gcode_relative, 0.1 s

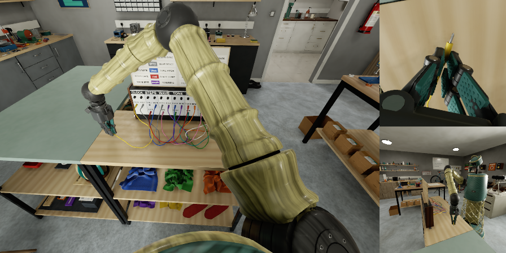R 870 -93 59, 1 0 -100, 42 -91 0, 8. Base. Head -37 40. Camera 119 -52 622, 61 -46 -65, -60 -80 0

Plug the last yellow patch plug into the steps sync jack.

G91 G1 X-1.3 Y-3.9 Z20.0 A0.0 B-0.2 C-5.0 S0.2
